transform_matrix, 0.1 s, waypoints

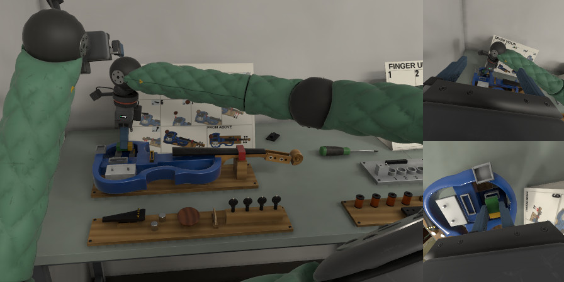R 1009 187 959, 4 11 -99, 92 -38 0, 25. L 806 291 1284, 85 -39 -36, -40 -92 6, 110. Base. Camera 16 451 1503, 77 -43 -47, -48 -88 1
right matrix: 0.381 0.923 0.044 1.009 0.917 -0.384 0.110 0.187 0.119 -0.002 -0.993 0.959; gripper: 0.025
left matrix: 0.352 -0.398 0.847 0.806 -0.090 -0.915 -0.392 0.291 0.932 0.061 -0.358 1.284; gripper: 0.110
base: 0.000 0.000 0.000

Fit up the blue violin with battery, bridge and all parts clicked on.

right matrix: 0.377 0.925 0.037 1.009 0.919 -0.379 0.114 0.186 0.119 -0.009 -0.993 0.956; gripper: 0.000
left matrix: 0.351 -0.398 0.848 0.806 -0.091 -0.915 -0.392 0.291 0.932 0.060 -0.358 1.284
base: 0.000 0.000 0.001
